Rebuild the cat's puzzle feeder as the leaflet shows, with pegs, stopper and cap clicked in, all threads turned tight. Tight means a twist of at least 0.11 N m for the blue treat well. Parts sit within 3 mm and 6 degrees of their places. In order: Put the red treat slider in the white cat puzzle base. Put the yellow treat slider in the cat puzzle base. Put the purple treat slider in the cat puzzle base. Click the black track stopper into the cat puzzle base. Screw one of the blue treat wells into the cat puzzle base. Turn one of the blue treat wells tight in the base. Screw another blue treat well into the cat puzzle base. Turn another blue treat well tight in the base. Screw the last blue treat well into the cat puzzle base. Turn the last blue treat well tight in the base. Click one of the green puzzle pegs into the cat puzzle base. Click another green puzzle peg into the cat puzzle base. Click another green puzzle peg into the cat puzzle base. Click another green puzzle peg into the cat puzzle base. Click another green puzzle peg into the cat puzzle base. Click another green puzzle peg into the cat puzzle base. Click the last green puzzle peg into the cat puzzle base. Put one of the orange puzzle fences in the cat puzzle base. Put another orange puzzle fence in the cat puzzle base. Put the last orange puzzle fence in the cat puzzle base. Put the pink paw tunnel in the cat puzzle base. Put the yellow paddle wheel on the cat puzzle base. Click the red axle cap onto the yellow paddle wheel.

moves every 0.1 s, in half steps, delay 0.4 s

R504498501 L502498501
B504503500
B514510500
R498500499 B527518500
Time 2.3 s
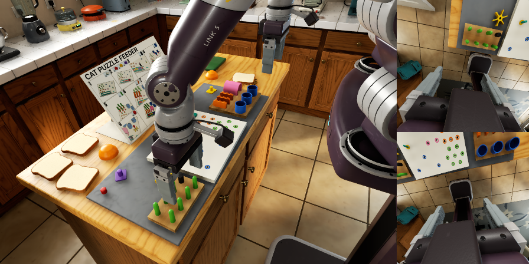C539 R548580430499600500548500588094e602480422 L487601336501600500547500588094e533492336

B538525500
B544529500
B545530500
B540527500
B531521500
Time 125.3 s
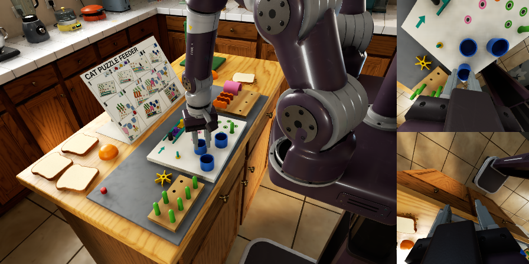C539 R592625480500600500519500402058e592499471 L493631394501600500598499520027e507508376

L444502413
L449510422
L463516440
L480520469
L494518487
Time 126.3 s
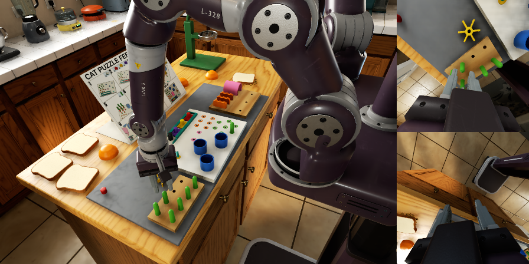C539 R592625480500600500519500402058e592499471 L468635360501600500598499520027e488511353

hold
L499508498
L501518498
L501528498
L501532498
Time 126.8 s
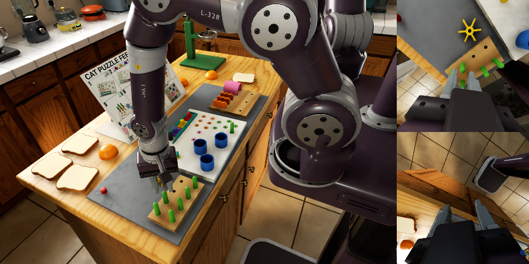C539 R592625480500600500519500402058e592499471 L468636360500600500598500520027e488512353

L501524498
L501512498
L501504498
hold
hold
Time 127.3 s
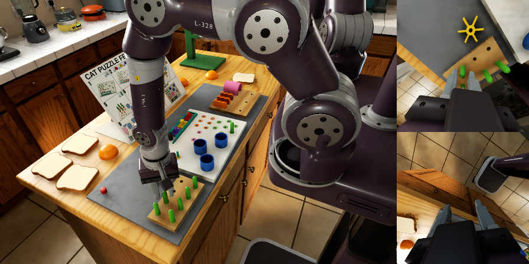C539 R592625480500600500519500402058e592499471 L468642360500600500598500520027e485517354

L501498498500500500473
hold
hold
hold
L501498498
L501486498
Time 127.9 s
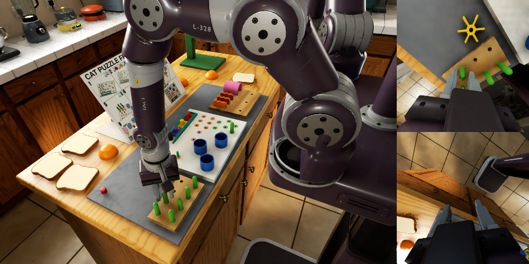C539 R592625480500600500519500402058e592499471 L468643360500600500598500520025e484518354

L501470498
L504442501
L509422508
L525430534
L544452562
L556474581
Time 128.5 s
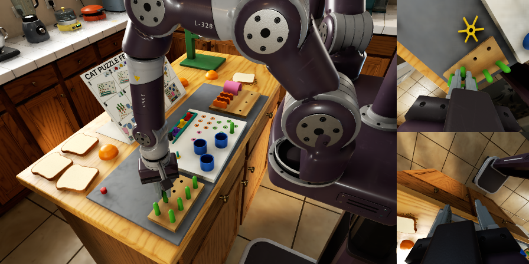C539 R592625480500600500519500402058e592499471 L468640360500600500598500520013e486516353

L559490591
L562500592
L561500590
L563500589
L563500589
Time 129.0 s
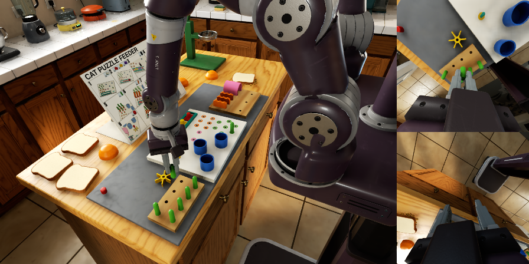C539 R592625480500600500519500402058e592499471 L476626371499600499598501520013e498503359

L564500591
L563500589
L563498589
L563498589503500497500
L563500589
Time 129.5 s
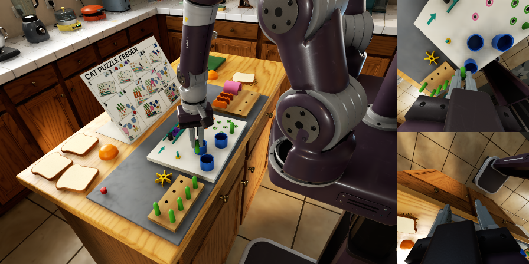C539 R592625480500600500519500402058e591499471 L492626395499600499598501520013e510504375

L561500590
L562500592
L561500590
L556510581
L548522567
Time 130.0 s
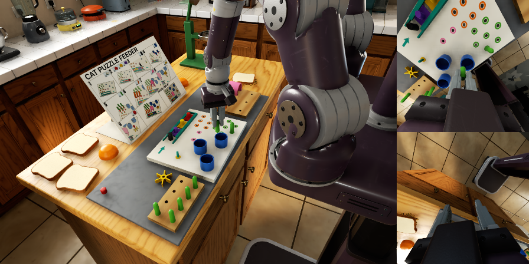C539 R592625480500600500519500402058e591499471 L509626419499600499598501520013e522508387

L529528541
L514526517
L504516501
hold
L501500498
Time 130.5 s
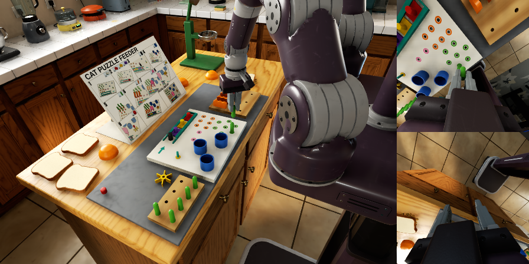C539 R592625480500600500519500402058e591499471 L524628441500600499598501520013e532517398

hold
hold
hold
L499498496
hold
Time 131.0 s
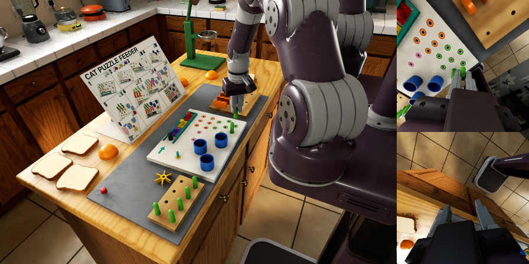C539 R592625480500600500519500402058e591499471 L526632444500600500598500520013e533521400

hold
L501512496
L501526496
L501536496
L499538496
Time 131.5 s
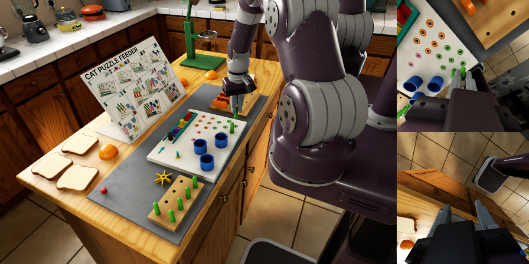C539 R592625480500600500519500402058e591499471 L526632444500600500598500520013e533521400

L501532496
L501522496
L499518496
L499522496
hold
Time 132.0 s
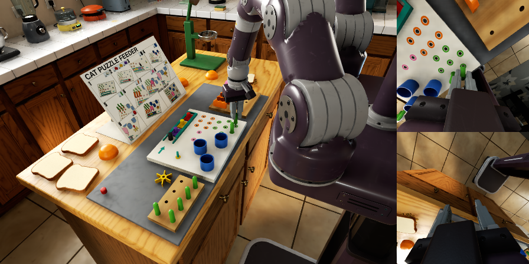C539 R592625480500600500519500402058e591499471 L526639443500600499598500520013e533526403

L499512496
hold
hold
L499504496
L499498496
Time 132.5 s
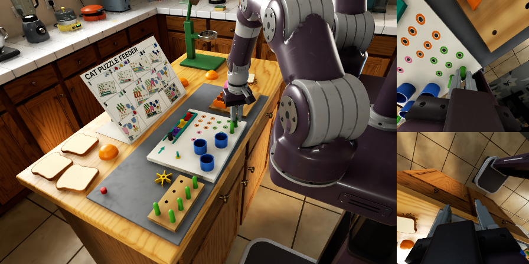C539 R593625480500600500519500402058e591499471 L526643443500600500598500520013e532528403

L499496496
hold
hold
L499496496501500502514
hold
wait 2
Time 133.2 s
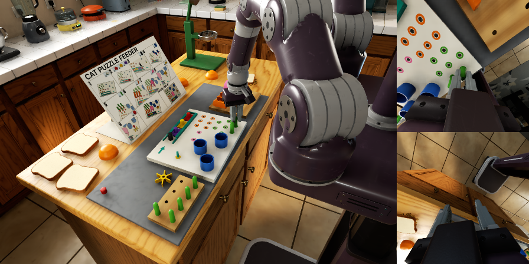C539 R592625480500600500519500402058e591499471 L526643443500600500598500520013e532528403

L501496498
L501484498
L500470494
L489452478
L474444458
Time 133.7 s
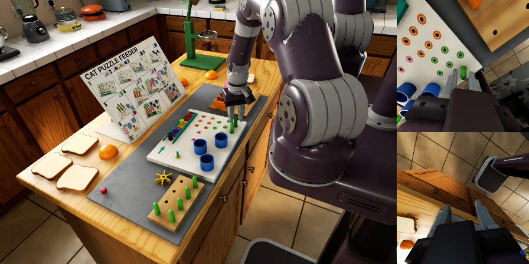C539 R592625480500600500519500402058e591499471 L526642443500600500598500520027e532528403

L459462433
L446486414
L440496406
L439500404
L441500403
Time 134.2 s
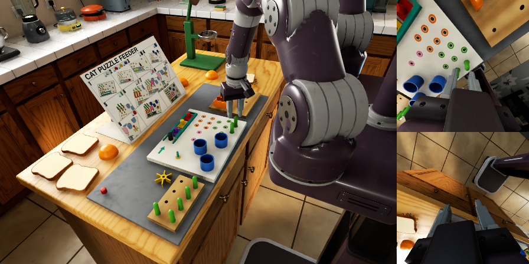C539 R592625480500600500519500402058e591499471 L523633439499600500598500520027e531519399

L441498403
L439498404
L438500402
L438500402
L438500402
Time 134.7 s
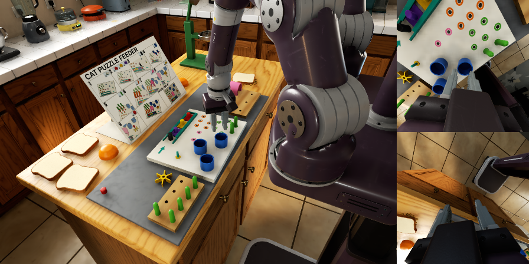C539 R592625480500600500519500402058e591499471 L507632416500600501598500520027e519511388

L439500404
L440500401
Re499500498 L440498401e451496442
L440498401
L438500402
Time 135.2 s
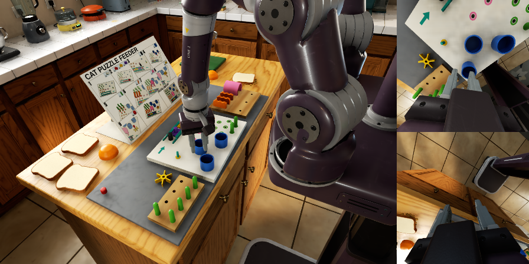C539 R592625480500600500519500402058e592499471 L491631391501600501598499520027e506508374

L441502403497500503500
L445504408
L450508419
L469516447
L486522475
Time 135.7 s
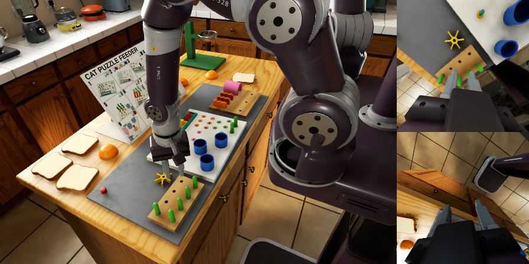C539 R592625480500600500519500402058e592499471 L474631367501600501598499520027e493507357

L495518491
hold
L501500498
hold
hold
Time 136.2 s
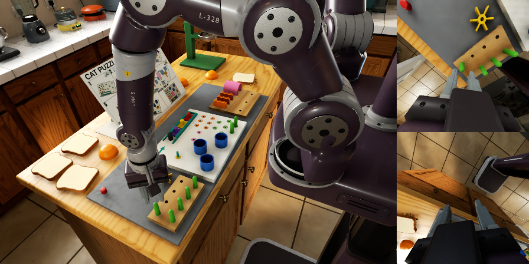C539 R592625480500600500519500402058e592499471 L463635351500600501598500520027e485511346

L501500498
hold
L502508499
L502518499
L502528499
L501532498
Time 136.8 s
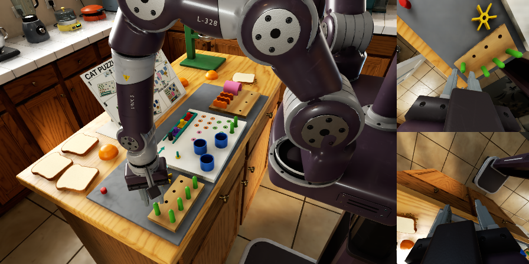C539 R592625480500600500519500402058e592499471 L463636351500600500598500520027e485512346

L501524498
L501514498
hold
hold
L502498499500500500473
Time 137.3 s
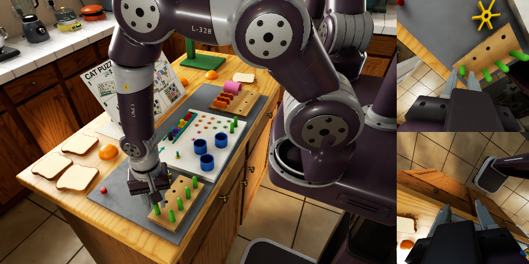C539 R592625480500600500519500402058e592499471 L463642351500600500598500520027e482517346

hold
hold
hold
L501496498
L501486498
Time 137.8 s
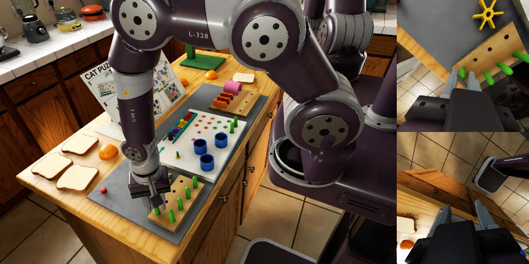C539 R592625480500600500519500402058e592499471 L463644351500600500598500520015e481519347

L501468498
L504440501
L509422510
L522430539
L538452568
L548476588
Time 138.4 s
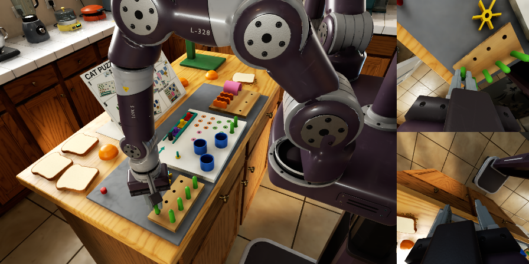C539 R592625480500600500519500402058e592499471 L463640351499600500598501520013e483516346

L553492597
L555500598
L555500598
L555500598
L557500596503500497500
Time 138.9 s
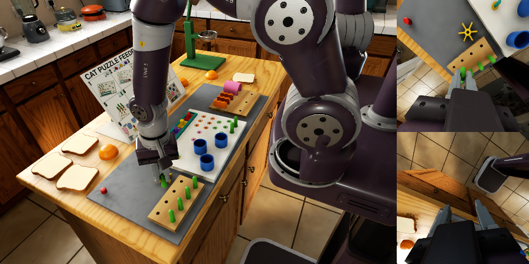C539 R592625480500600500519500402058e592499471 L470626363499600499598501520014e495504354

L555500596
L555500598
L555500598
L555500596
L555498596
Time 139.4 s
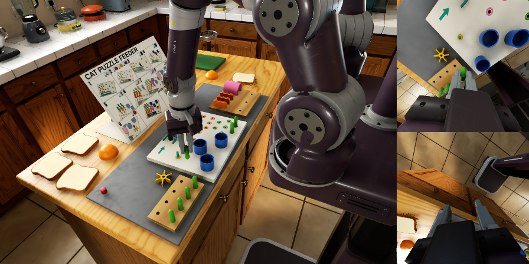C539 R592625480500600500519500402058e591499471 L485626389499600499598501520013e505504371

L555498596
L555498598
L557500598
L555500596
L554502594
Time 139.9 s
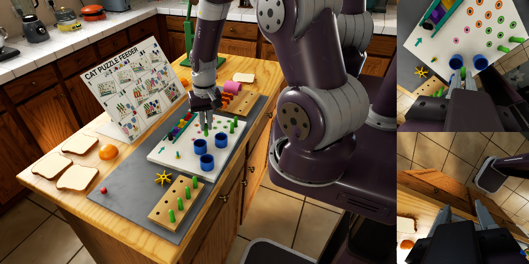C539 R592625480500600500519500402058e591499471 L499626415499600499598501520013e516508385

L550510587
L542520575
L527528546
L512528517
L505518503
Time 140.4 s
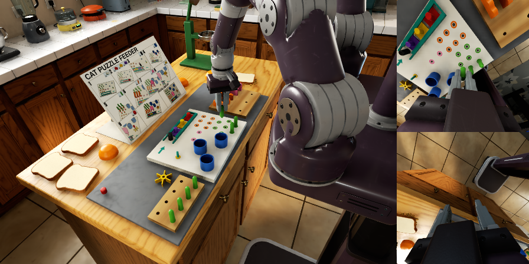C539 R592625480500600500519500402058e591499471 L514626441499600499598501520013e526516397

L501504498502500499500
hold
hold
hold
hold
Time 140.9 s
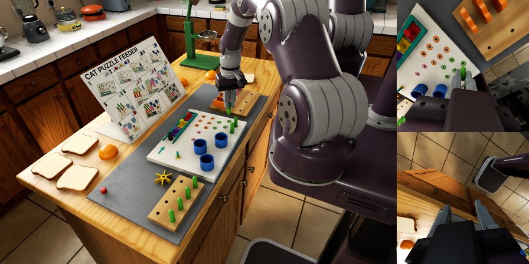C539 R592625480500600500519500402058e591499471 L520632452500600499598500520013e530526403

hold
hold
hold
L501512498
L503526497
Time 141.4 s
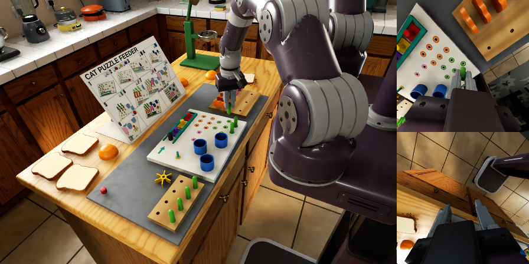C539 R592625480500600500519500402058e591499471 L520632452500600500598500520013e530526403

L503536495
L501538498
L499532498
L501522498
L501518496
L501522496
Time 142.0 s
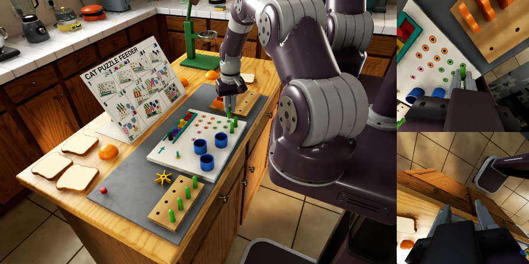C539 R592625480500600500519500402058e591499471 L521638452500600499598500520013e530529405

hold
hold
hold
L501504496
L501496496
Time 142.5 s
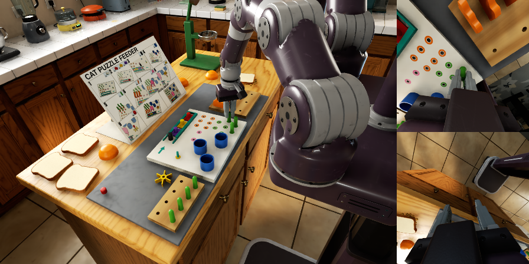C539 R592625480500600500519500402058e591499471 L521643452500600500598500520013e530534406

hold
hold
hold
hold
hold
L501496498500500500514
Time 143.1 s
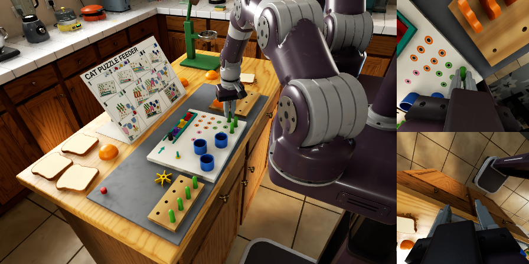C539 R592625480500600500519500402058e591499471 L521643452500600500598500520013e530533406

hold
hold
hold
R496498493500498500500 L499490498
R486500483500494500500 L499478498
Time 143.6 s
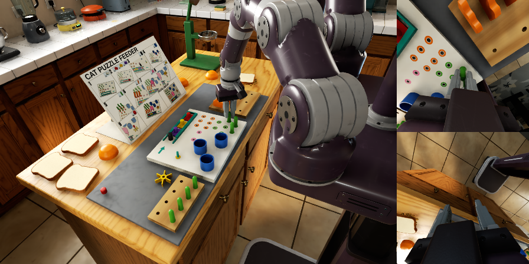C539 R592625480500600500519500402058e591499471 L521643452500600500598500520027e530533406

R473500466500488500497 L498462486
R456500446502480499500 L494444468
R443502430502474499500 L487446443
R434502422500470500500 L480468416
R430502421498468501496 L475488399
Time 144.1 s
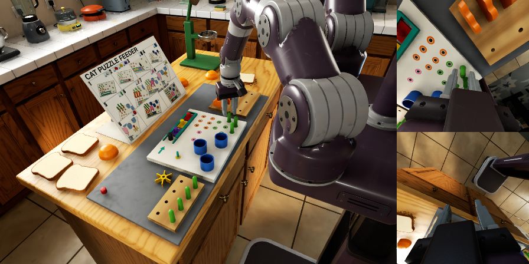C539 R590626478500600500522500402056e590499471 L521639452500600500598500520027e530532405

R430502421499468502500 L474494395
R430504421499468502500 L473494393
R430504421499466502500 L475494391
R430502421499466502495 L475494391
R430502421499468502500 L475494392
